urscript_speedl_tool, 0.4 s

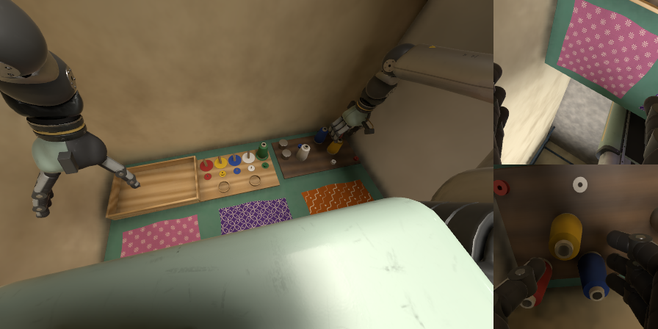R 414 553 469, -1 100 1, -98 -1 -21, 57, tips 0 -38 145, 23 37 147, 0 37 147, -23 36 147. L -336 342 130, -22 91 -36, 82 37 43, 126, tips 0 76 145, 23 -74 147, 0 -74 147, -23 -74 147. Base. Head -12 60. Camera 1490, 0 87 50, 100 0 0

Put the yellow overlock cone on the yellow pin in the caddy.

speedl(in_tool([0.000, -0.037, 0.017, 0.00, 0.00, 0.00]), a=5) # right
rq_move(138) # right
set_thumb([0.000, 0.000, 0.000]) # right
set_index([0.000, 0.000, 0.000]) # right
set_middle([0.000, 0.000, 0.000]) # right
set_ring([0.000, 0.000, 0.000]) # right
speedl(in_tool([0.000, 0.000, 0.000, 0.00, 0.00, 0.00]), a=5) # left
rq_move(0) # left
set_thumb([0.000, 0.000, 0.000]) # left
set_index([0.000, 0.000, 0.000]) # left
set_middle([0.000, 0.000, 0.000]) # left
set_ring([0.000, 0.000, 0.000]) # left
set_base([0.000, 0.000, 0.000])
set_head([0.00, 0.00])
